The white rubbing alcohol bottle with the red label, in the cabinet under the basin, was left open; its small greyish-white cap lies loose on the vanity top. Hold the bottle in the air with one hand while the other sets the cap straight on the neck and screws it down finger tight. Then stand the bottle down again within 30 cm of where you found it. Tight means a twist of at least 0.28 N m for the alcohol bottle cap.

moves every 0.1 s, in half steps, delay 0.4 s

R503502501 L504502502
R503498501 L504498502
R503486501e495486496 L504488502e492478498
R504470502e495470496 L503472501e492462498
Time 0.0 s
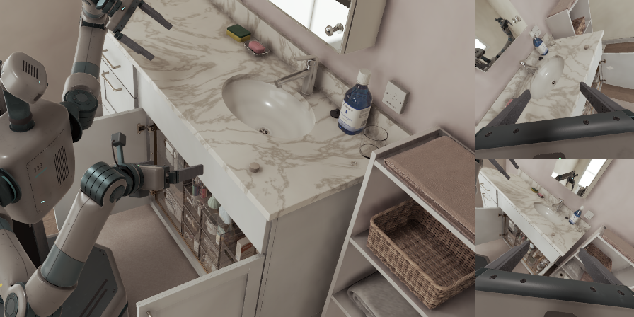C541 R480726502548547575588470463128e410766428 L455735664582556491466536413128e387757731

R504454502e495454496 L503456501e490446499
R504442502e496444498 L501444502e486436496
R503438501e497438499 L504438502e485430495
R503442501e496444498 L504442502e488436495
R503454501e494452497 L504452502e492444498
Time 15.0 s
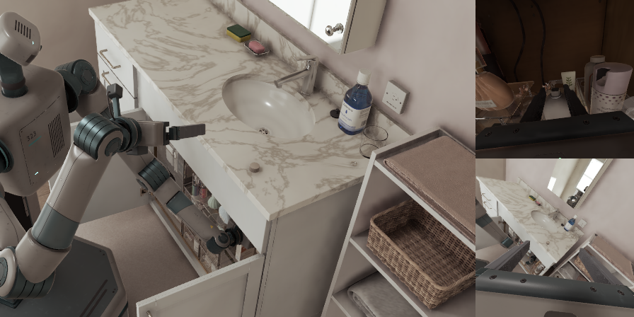C541 R480696502548547575588469463128e410736428 L567899624577520561563500422046e454838615

L502504499500500500492
hold
L502504499500500500492
L501504502
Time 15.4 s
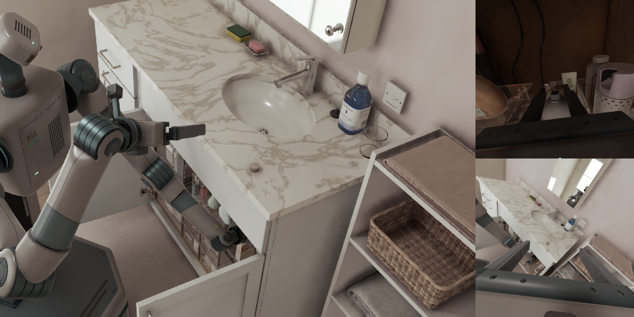C541 R480696502548547575588469463128e410736428 L569899626577520561562500422046e456836614

L501504502499500503492
hold
L501504502500500500492
hold
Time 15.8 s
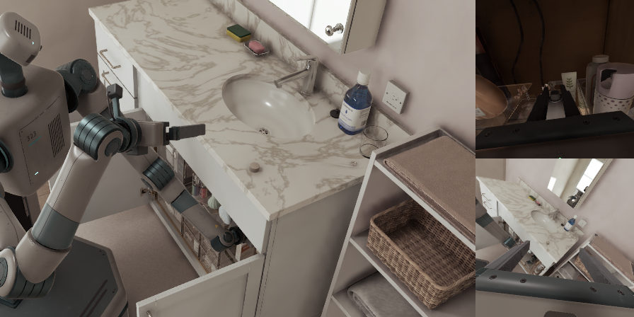C541 R480696502548547575588469463128e410736428 L569899626577520561562500422030e456836613

L503504501500500500492
hold
hold
hold
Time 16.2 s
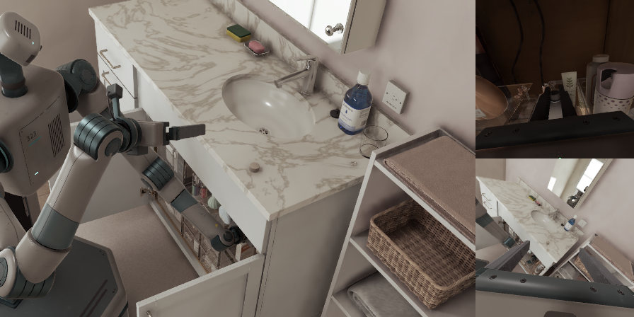C541 R480696502548547575588469463128e410736428 L569899626577520561562500422022e456836614

L497498495502500496500
L494490490503502494500
L487478482507504489500
L483466475510504485500
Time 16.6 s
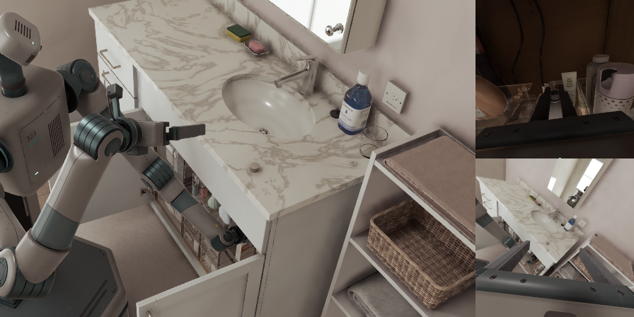C541 R480696502548547575588469463128e410736428 L569899626576520561562500422022e456836614

L479454471512504481500
L477448467514506480500
L475440468513506479500
L475434468515506478500
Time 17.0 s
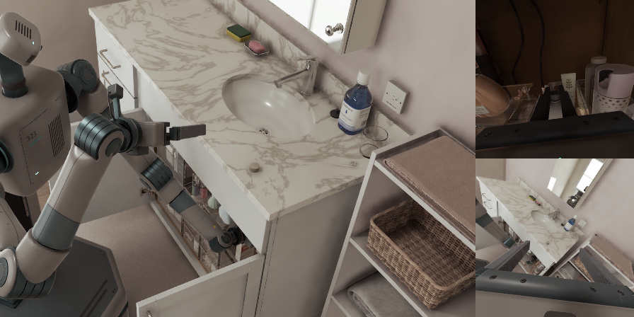C541 R480696502548547575588470463128e410736428 L567897624578515561561500421022e453838615

L473428469515506478500
R504504502500500500477 L470426469514504480500
R503514505501500502500 L468424468513504483500
R504528511502498503500 L462428466511504487500
